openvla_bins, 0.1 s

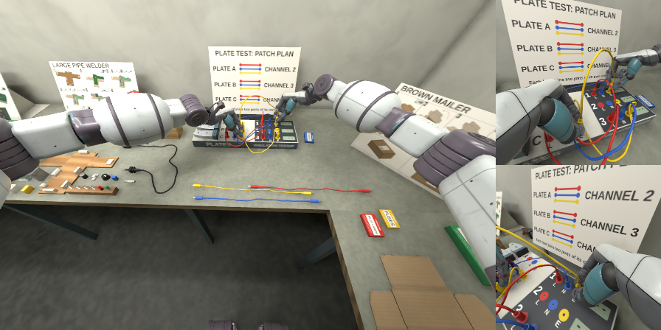R 150 -237 828, -50 69 53, -31 -71 63, 0, tips 21 46 153, 25 71 155, 9 55 79. L -35 -155 763, 58 57 58, -8 75 -65, 0, tips 21 -44 153, 24 -70 154, 9 -56 78. Base. Camera 1353, 0 -63 -78

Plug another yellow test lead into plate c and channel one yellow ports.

128 128 128 128 128 128 0 128 128 128 128 128 128 128 128 128 128 128 128 128 128 128 0 128 128 128 128 128 128 128 128 128 128 128 128
